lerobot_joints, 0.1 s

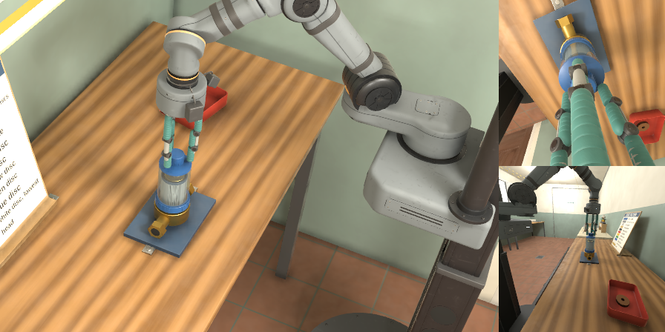R joints -7 -27 34 90 -18 65 -96, 553 242 203, 0 0 -100, 93 37 0, 46. Torso joints 826. Camera 17 1475 1394, 21 -71 -67, -92 -38 12
{"j1.pos": -6.6, "j2.pos": -26.9, "j3.pos": 34.4, "j4.pos": 89.8, "j5.pos": -17.6, "j6.pos": 65.2, "j7.pos": -96.1, "grip.pos": 36, "t1.pos": 825.7}

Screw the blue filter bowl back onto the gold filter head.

{"j1.pos": -6.7, "j2.pos": -26.8, "j3.pos": 34.4, "j4.pos": 89.9, "j5.pos": -17.6, "j6.pos": 65.1, "j7.pos": -95.6, "grip.pos": 22, "t1.pos": 825.7}
